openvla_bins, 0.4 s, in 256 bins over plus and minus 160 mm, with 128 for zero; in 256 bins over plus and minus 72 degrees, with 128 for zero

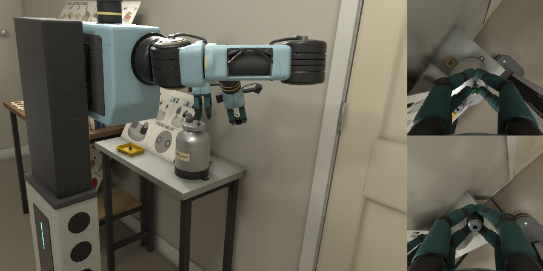R 114 -55 1162, 22 67 71, 4 72 -69, 0, tips 19 -5 130, 19 7 130, -19 5 130, -19 -6 130. L 2 -75 1301, 9 95 31, -12 32 -94, 0, tips 19 6 130, 19 -7 131, -19 -13 131, -19 13 131. Base. Camera 588, 4 -95 -32

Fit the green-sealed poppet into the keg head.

128 128 128 128 128 128 0 128 128 128 128 128 128 128 128 128 128 128 128 128 133 130 128 128 128 0 128 128 128 128 128 128 128 128 128 128 128 128 128 128 128
